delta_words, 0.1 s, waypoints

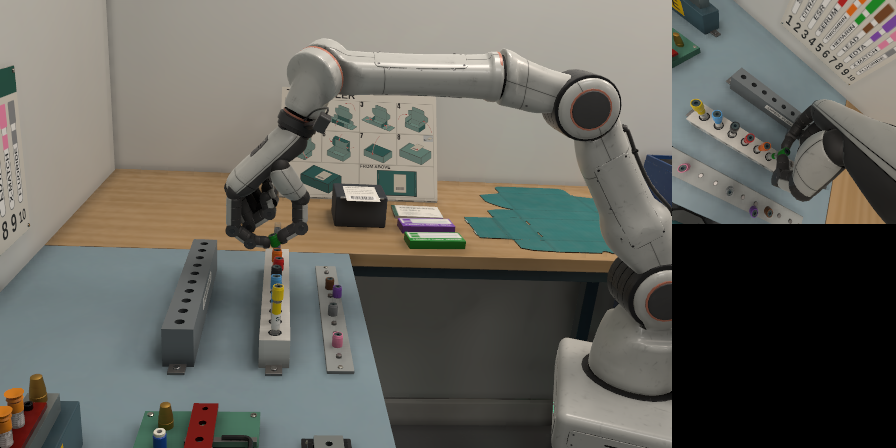R -77 402 1023, 26 96 3, -96 26 -7, 2, tips 25 49 154, 26 81 157, 9 64 89, -14 60 80, -31 59 72. Camera 514, 2 33 94, 100 -6 0

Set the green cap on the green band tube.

R left 1 down 7 tipaway 0 close 2t501506498i501494497m500499500r500500500l501500500
